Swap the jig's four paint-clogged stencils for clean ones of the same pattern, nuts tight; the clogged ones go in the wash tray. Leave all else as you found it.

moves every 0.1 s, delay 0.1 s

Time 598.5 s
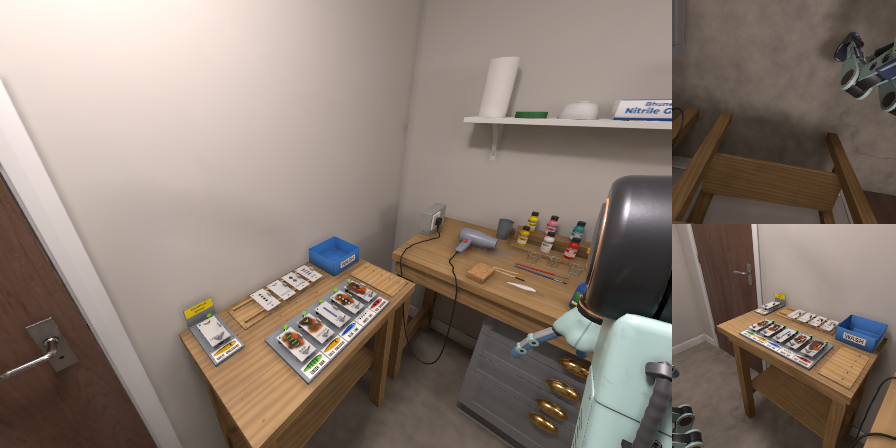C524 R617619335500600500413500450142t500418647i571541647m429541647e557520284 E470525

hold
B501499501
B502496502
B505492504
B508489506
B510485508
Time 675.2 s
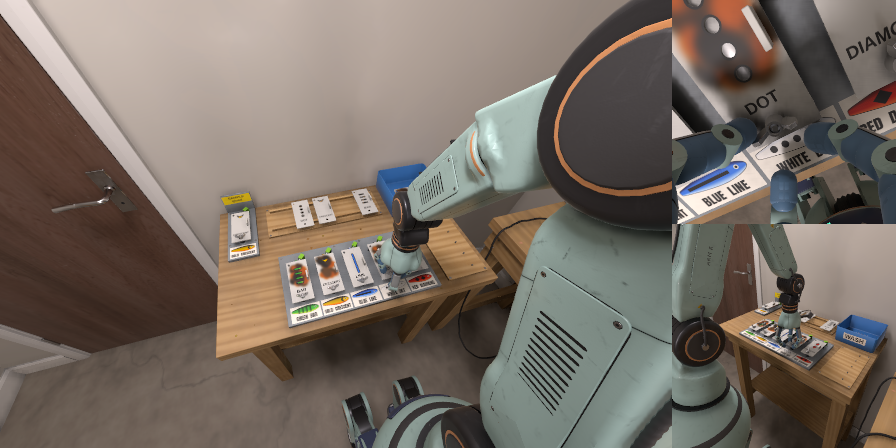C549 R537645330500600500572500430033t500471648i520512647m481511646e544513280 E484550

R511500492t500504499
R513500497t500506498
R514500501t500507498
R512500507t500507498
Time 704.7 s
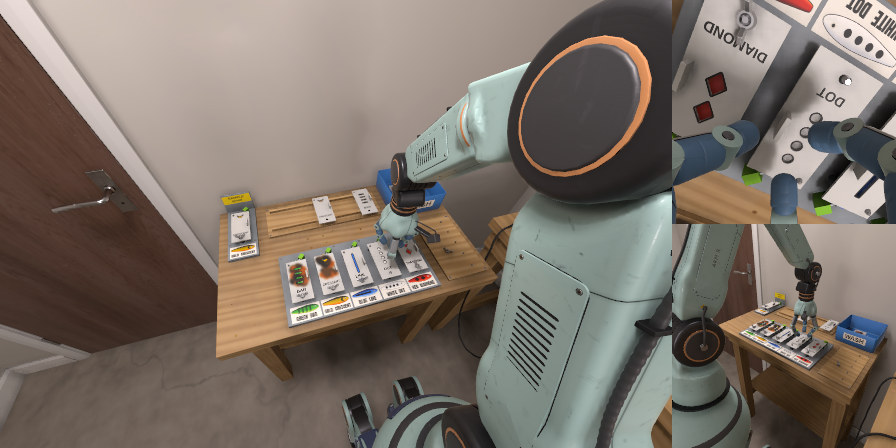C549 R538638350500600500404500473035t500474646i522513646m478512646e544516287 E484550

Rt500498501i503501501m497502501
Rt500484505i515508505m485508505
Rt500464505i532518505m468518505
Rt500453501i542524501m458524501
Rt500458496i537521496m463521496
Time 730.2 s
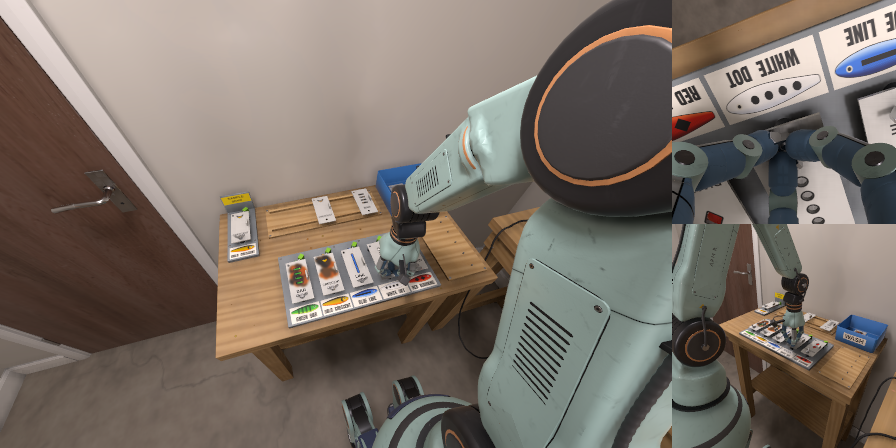C549 R537646336500600500420499560004t500487646i510504645m495502643e544514283 E484550

R499500500
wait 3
R499500499i494498498m502500500
R499499499t500502499i496499498m500501500
Rt500496500i502503500m493505502
R499499500t500492501i508506501m487509503
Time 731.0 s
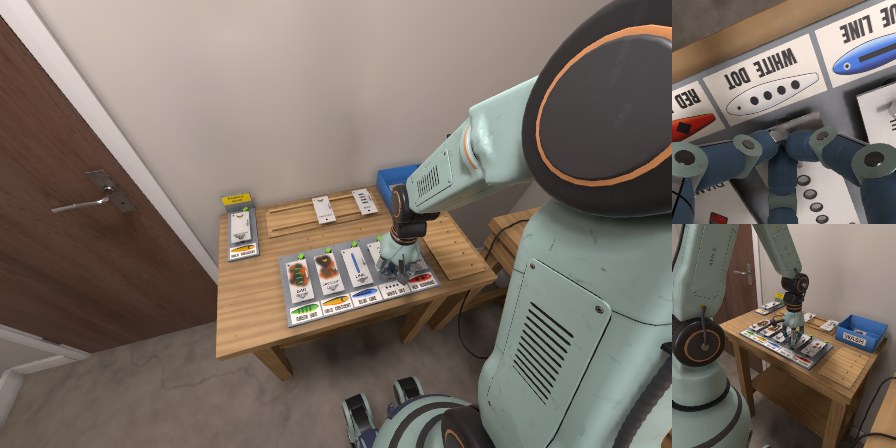C549 R537646336499600500420499560003t500487646i510504645m495502644e544514283 E484550

R499497500t500491501i510507502m486509503
R499495499t500491501m490507502
R500493500m495503501
R500491500t500498500m498501500
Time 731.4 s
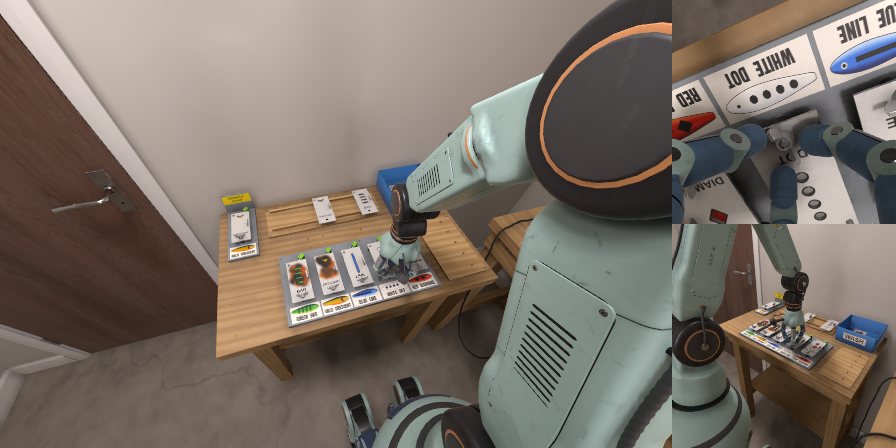C549 R537644336500600500420499560026t500478647i518510646m482510647e544514282 E484550

R498490499500503500500t500501500
R495489498500507500500
R490490497500519500500
R485492496500532500500
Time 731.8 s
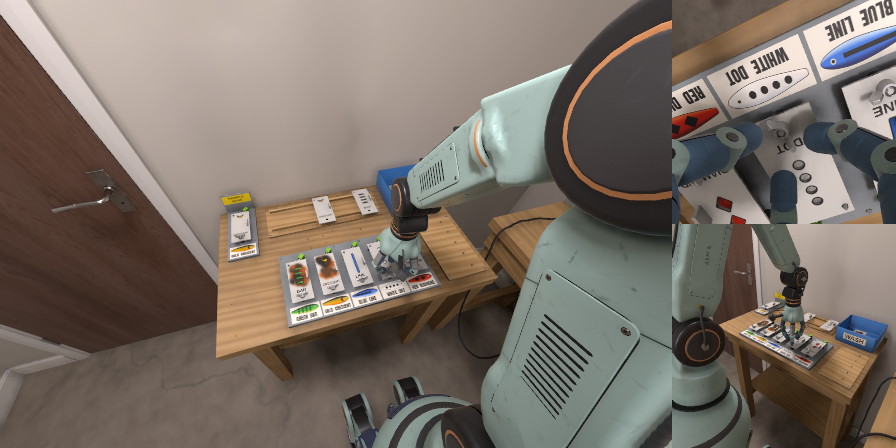C549 R536640335500600501423499563030t500477647i520511647m480511647e544512279 E484550

R481495495500542500500
R479497493499549500500
R478499492499553501500
R477500493500553501500
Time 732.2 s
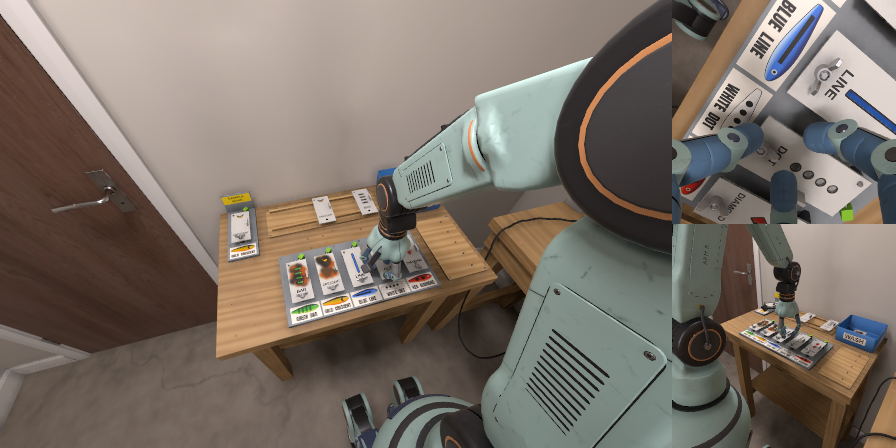C549 R528637333500600500472500596029t500477647i520511647m480511647e543511276 E484550

R476500493500554500500
R477500493500553500500
R477500492500553501500
R478500493500553501500
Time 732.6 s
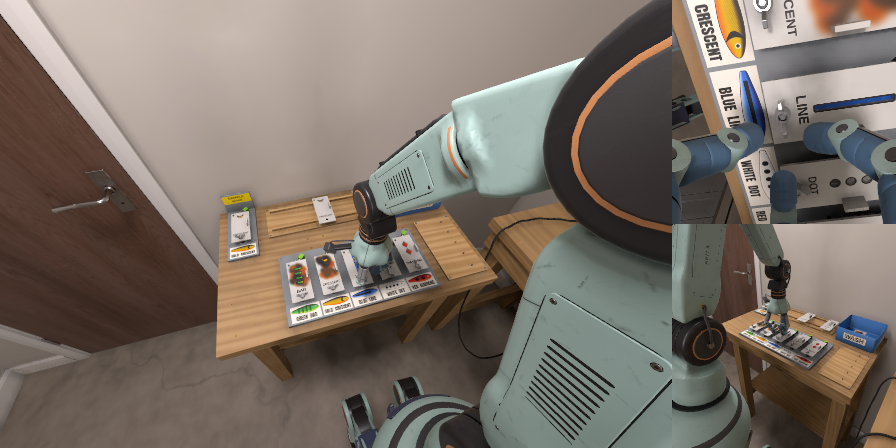C549 R518637330501600500549500587029t500477647i520511647m480511647e541511275 E484550

R479500493500553501500
R481500494500553500500
R483501495500554500500
R484501495500553501500
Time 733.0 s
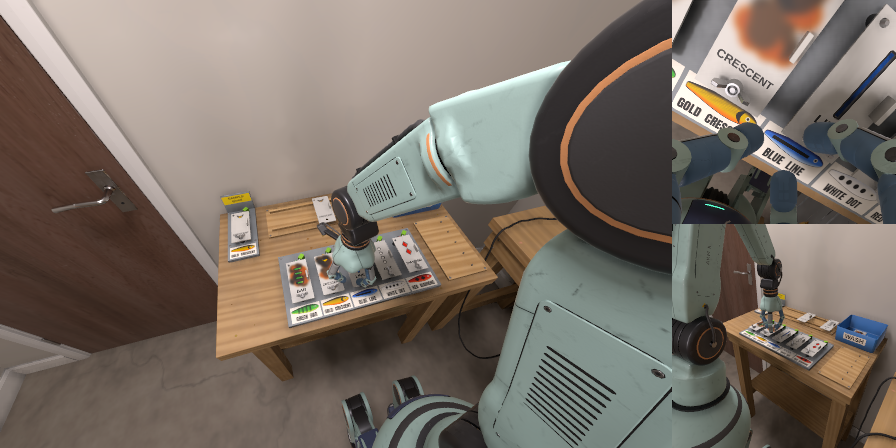C549 R509637327500600500596500527029t500477647i520511647m480511647e539512276 E484550

R485501495500550501500
R487502496500545500500
R490503497500533500500
R492504497500519500500
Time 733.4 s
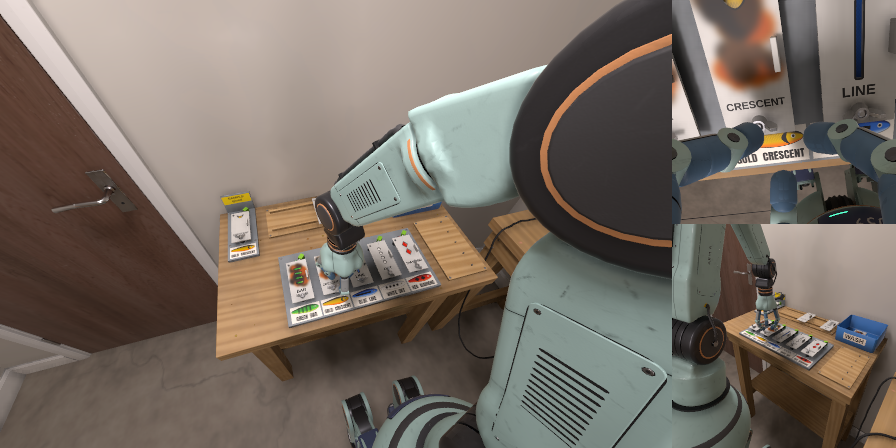C549 R503638325500600500589500455029t500477647i520511647m480511647e537512276 E484550

R495505498500509500500
R497505499
R499504500
R500503500
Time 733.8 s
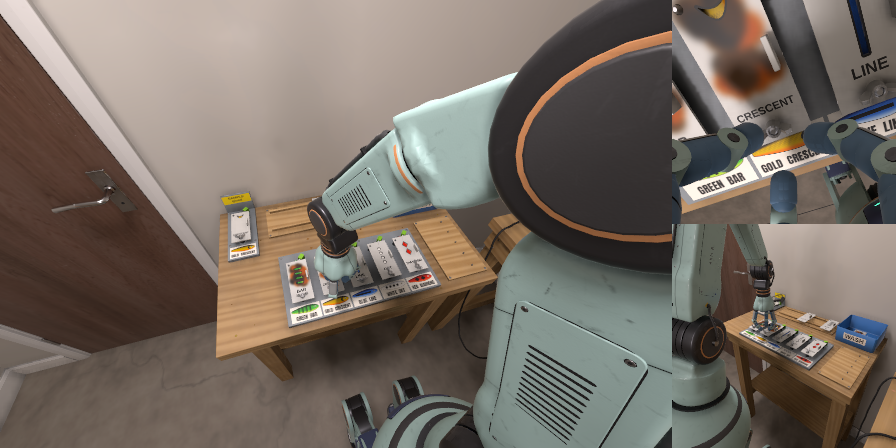C549 R500640324500600500579500439029t500477647i520511647m480511647e535513278 E484550

R501502500
hold
hold
hold
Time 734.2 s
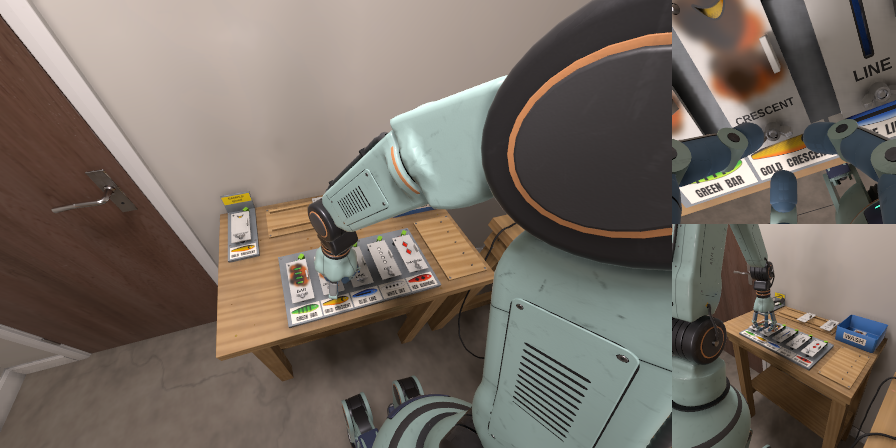C549 R500641324500600500579500439029t500477647i520511647m480511647e535513278 E484550

R500507499
R500513499
R499512500
R499507500
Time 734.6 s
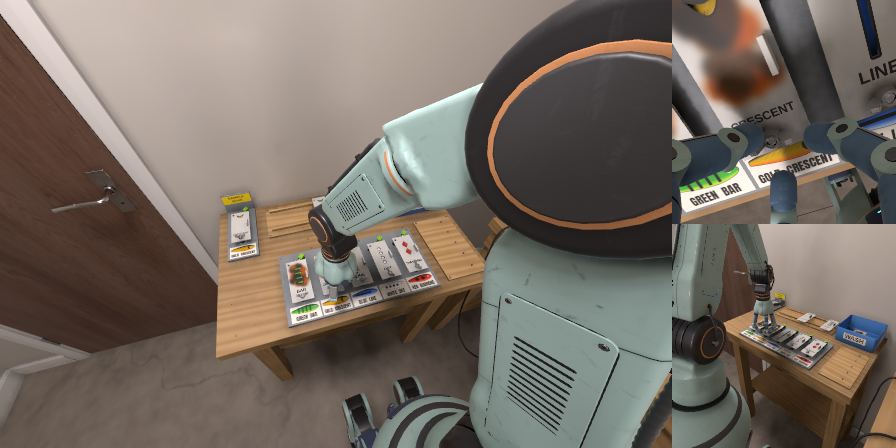C549 R500644324500600500579500439029t500477647i520511647m480511647e534514280 E484550

R497503495
R496501490
R498500487
R503500486
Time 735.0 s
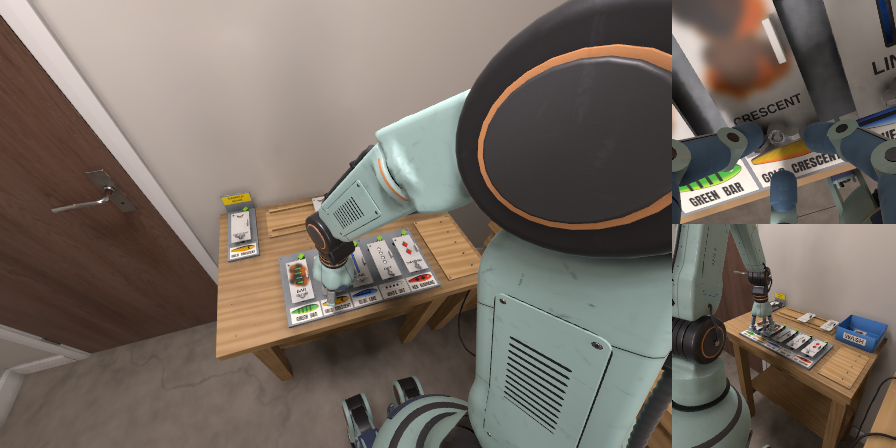C549 R499646321500600500579500439030t500476647i520511647m480511647e533515280 E484550

R508500488
R511500492t500503499
R513500497
R514500502t500505499
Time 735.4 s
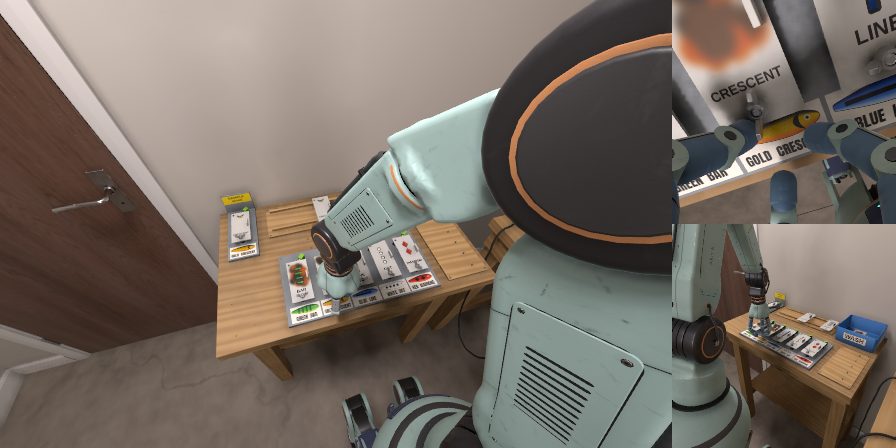C549 R502646317500600500579500439031t500474647i520511647m480511647e535513278 E484550

R512499508
R509499512t500505499
R503500515t500503499
R497500515
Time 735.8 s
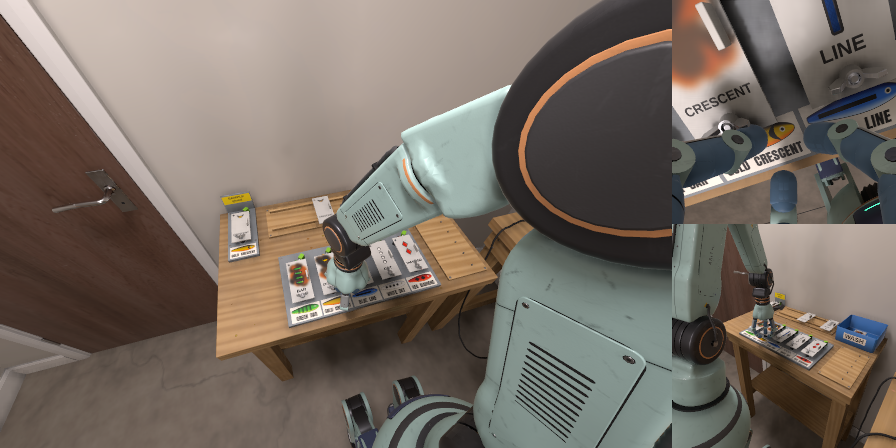C549 R507646320500600500580500440027t500481646i520511647m480511647e536513278 E484550

R492500513t500498500
R488500510t500496501
R486501504t500494502
R485501499t500492503
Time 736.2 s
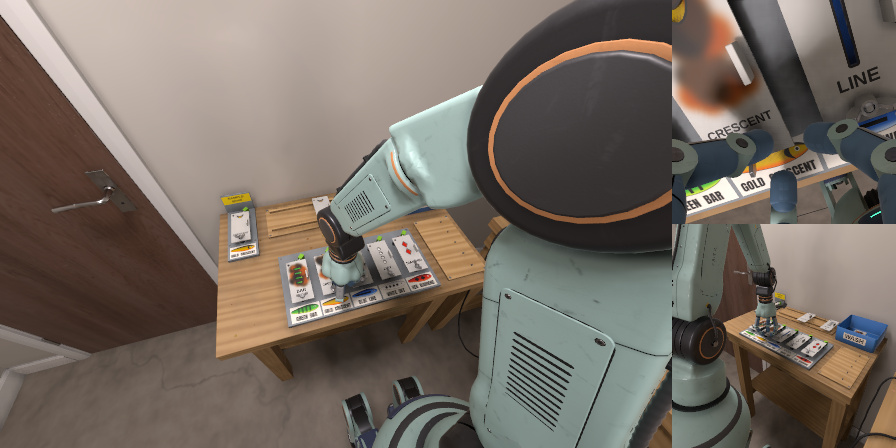C549 R503645324500600500580500439025t500484644i520511647m480511647e534514281 E484550

R487500494t500491503
R490500489t500490503
R496500486
R502500486
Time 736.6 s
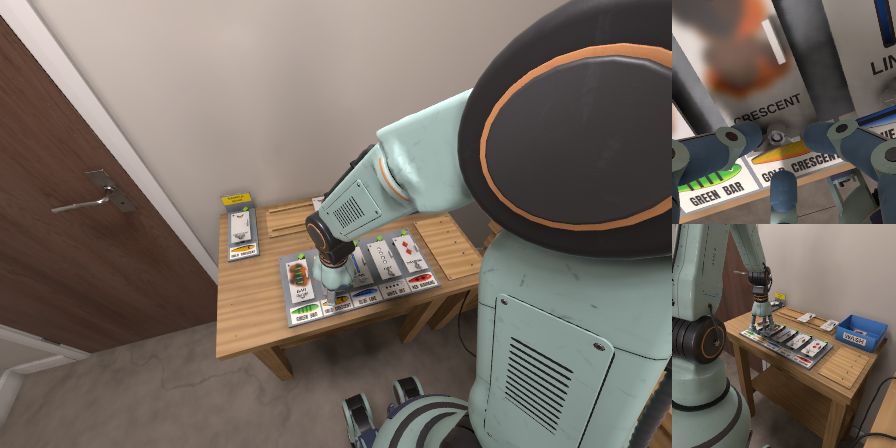C549 R499645321500600500579500439031t500474647i520511647m480511647e533515280 E484550

R508500489t500501500
R512500492t500504500
R513500497t500505499
R513500502t500507499
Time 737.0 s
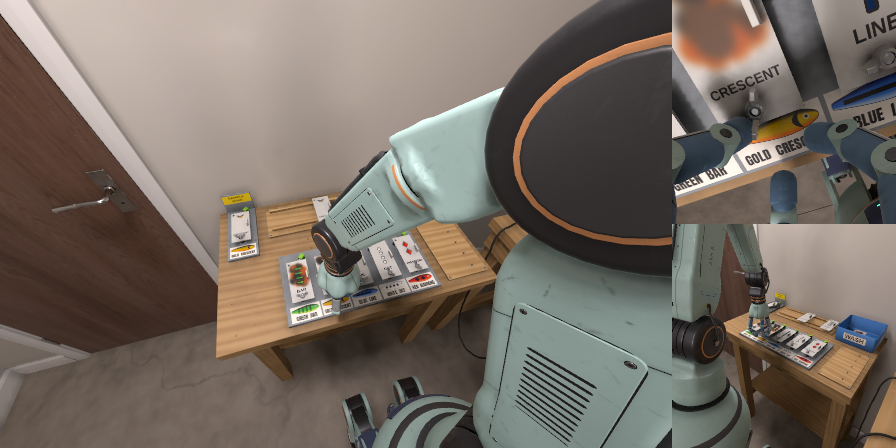C549 R503645317500600500579500439033t500471648i520511647m480511647e535513277 E484550

R512500508t500507498
R509500513t500507498
R504500515t500505498
R498500516
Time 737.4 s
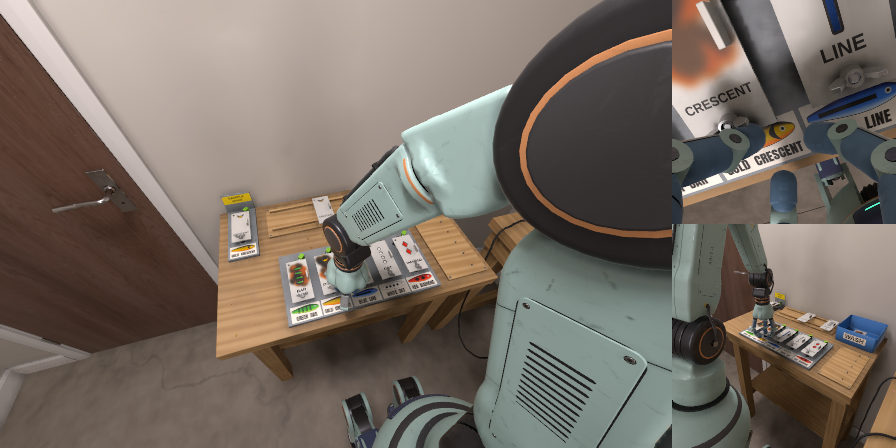C549 R507645320500600500580500440028t500480646i520511647m480511647e536513278 E484550

R492500513
R488500509t500497501
R486500504t500495502
R485500499t500493503
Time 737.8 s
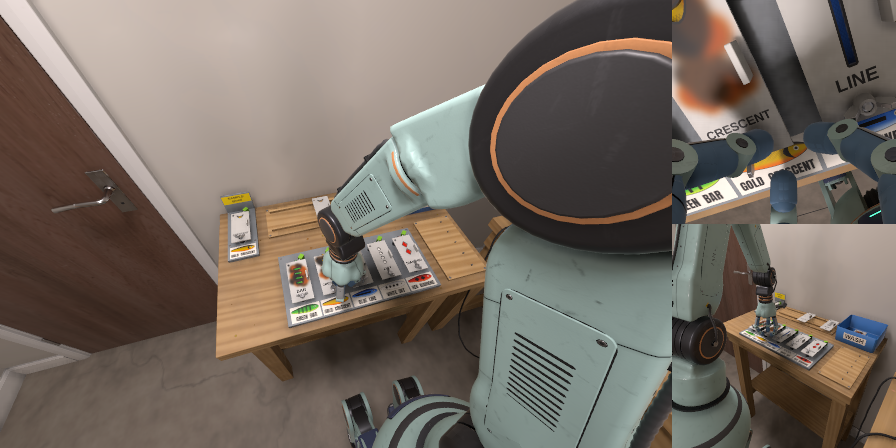C549 R503645324500600500580500439025t500484644i520511647m480511647e534514281 E484550

R487500494t500491503
R490501490t500490503
R495501486t500490504
R501500485t500495502
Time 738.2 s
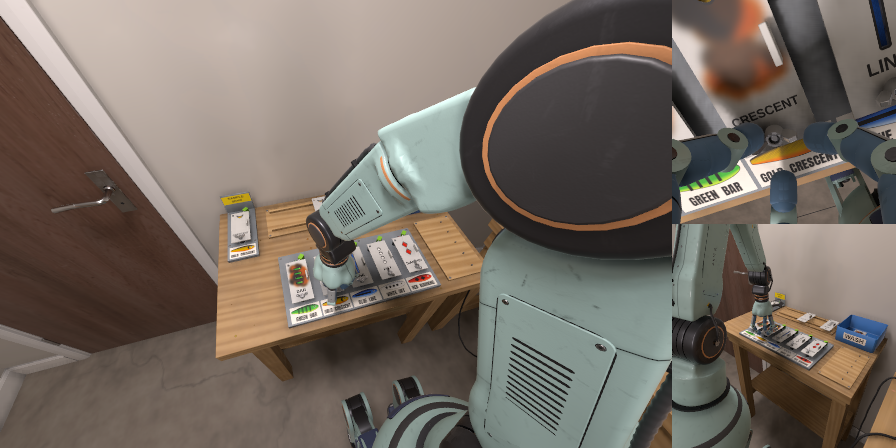C549 R499645321500600500579500439031t500475647i520511647m480511647e533514280 E484550

R507500488
R511500492t500502499
R513500497t500505499
R513500502t500506498
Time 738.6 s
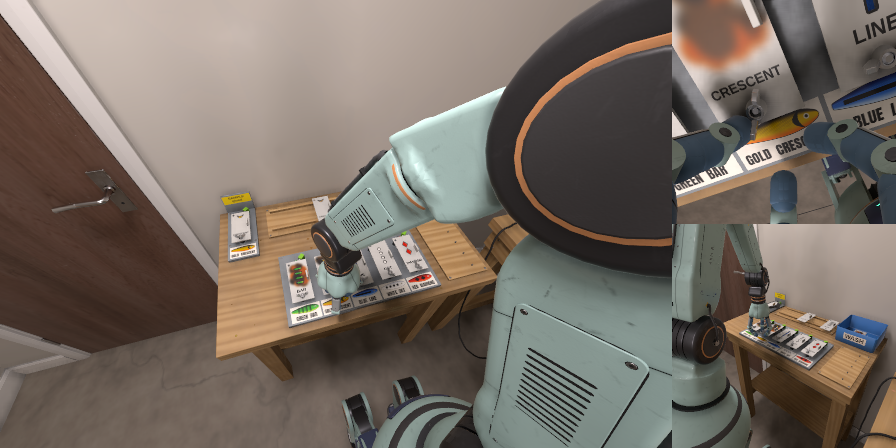C549 R503645317500600500579500439034t500470649i520511647m480511647e535513277 E484550

R511500508t500508498
R509500513t500507498
R505500516t500505498
R499499516
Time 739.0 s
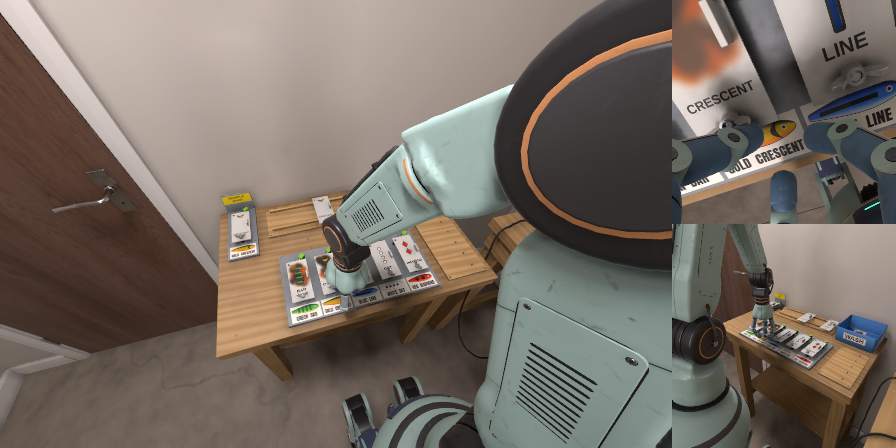C549 R507645320500600500580500440028t500479646i520511647m480511647e536513278 E484550

R492500513
R488500510t500497501
R486500505t500495502
R485500500t500493503
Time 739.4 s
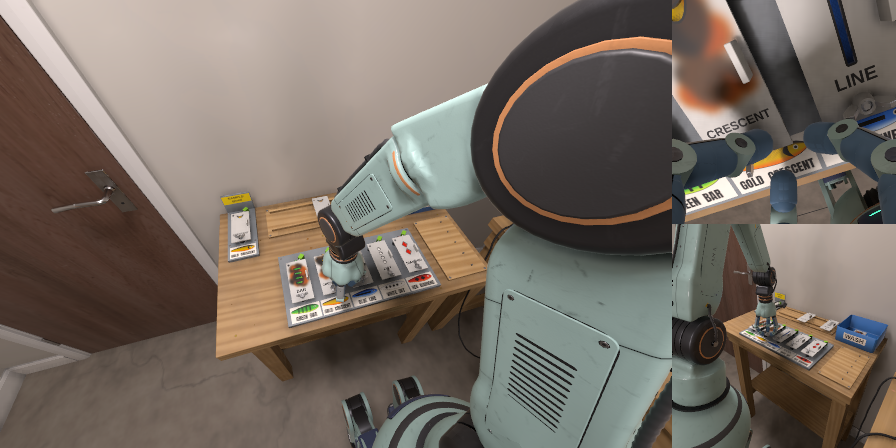C549 R504645324500600500580500439025t500483644i520511647m480511647e534514280 E484550

R487500494t500492503
R490501490t500491504
R494501487t500490504
R500501485t500494502
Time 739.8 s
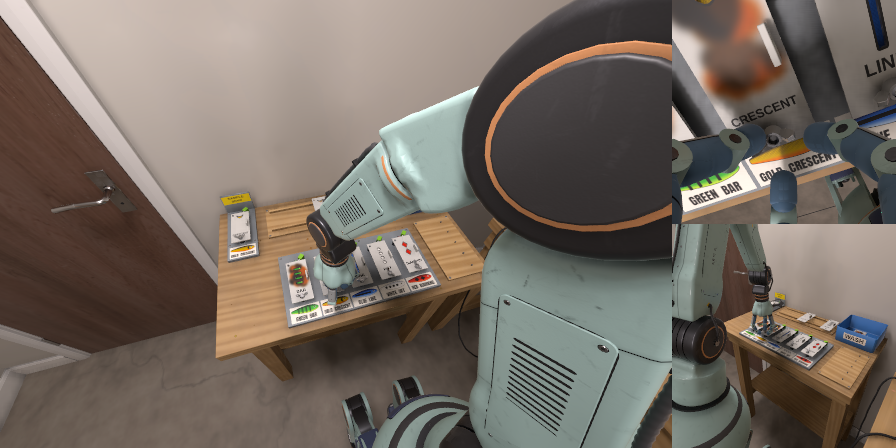C549 R499645321500600500579500439030t500476647i520511647m480511647e533514280 E484550

R506500488
R511499492t500501499
R513500497t500504499
R513500501t500506498
